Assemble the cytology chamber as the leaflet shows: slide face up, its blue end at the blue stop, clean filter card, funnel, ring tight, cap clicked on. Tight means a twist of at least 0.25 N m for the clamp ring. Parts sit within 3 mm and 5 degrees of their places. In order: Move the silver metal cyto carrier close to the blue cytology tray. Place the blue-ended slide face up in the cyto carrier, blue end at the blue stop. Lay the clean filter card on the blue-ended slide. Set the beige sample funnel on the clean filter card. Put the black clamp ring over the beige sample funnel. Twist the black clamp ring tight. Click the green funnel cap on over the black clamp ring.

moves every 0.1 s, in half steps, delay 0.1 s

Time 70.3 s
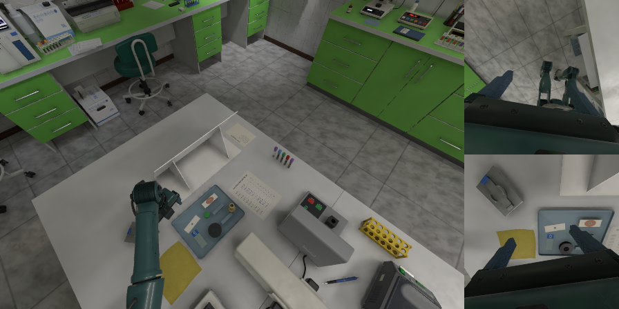C555 R448676304499600500555501583110e457628230 L268637245500600500599500511110e214612201

R564502516501524497500
R543502513501516497500
R530502510499510498500
R518500505500506500500
R509500504500504500500
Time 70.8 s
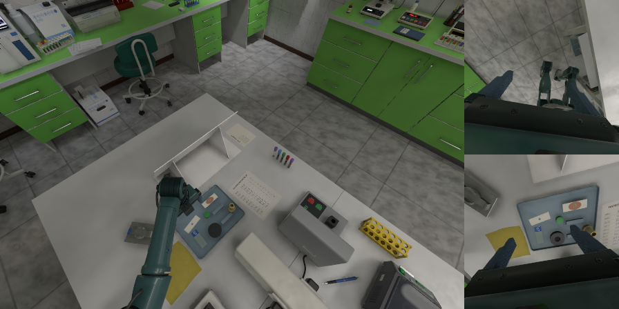C555 R462676308499600500569501572110e454628234 L268637245500600500599500511110e214612201

hold
R503500501
hold
hold
hold
R501504497502500499460
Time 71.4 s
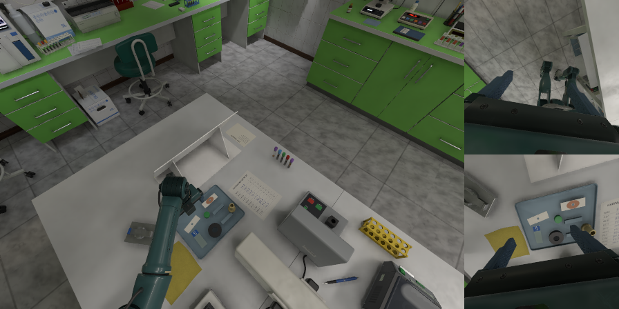C555 R463676308500600500570501571110e454628234 L268637245500600500599500511110e214612201

R504508491502502499460
R512518478500502500460
R520528464500502500460
R528538450500502500460
R531546440500504500462
